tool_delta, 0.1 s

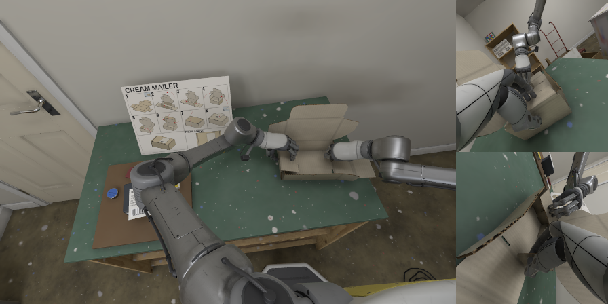R 372 787 473, 2 85 52, -100 0 4, 0, tips 18 40 122, 20 53 124, 7 48 67, -11 46 60. L 172 751 446, 35 94 -1, -94 35 3, 42, tips 14 -21 134, 25 -78 135, 6 -80 135, -11 -77 132. Base. Camera 823, -5 84 54, 100 6 0

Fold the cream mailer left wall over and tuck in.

R501500502500500500500t502527486i506476482m500500501r500500500 L501507512490500499493t500493499i500502499m500498500r500502500 B500500500
